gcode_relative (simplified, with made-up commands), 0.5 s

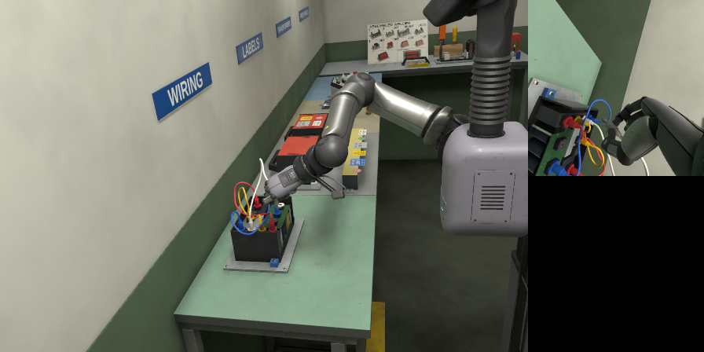R 507 1 1032, 48 -53 -70, 75 67 1, 1, tips 16 29 90, 16 46 92, 6 38 53, -8 36 47. Base. Camera 236 927 1523, 27 -87 -40, -96 -24 -12

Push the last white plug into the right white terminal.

G91 G1 X16.2 Y-103.7 Z-8.3 A-9.9 B-7.8 C-16.0 S0.0
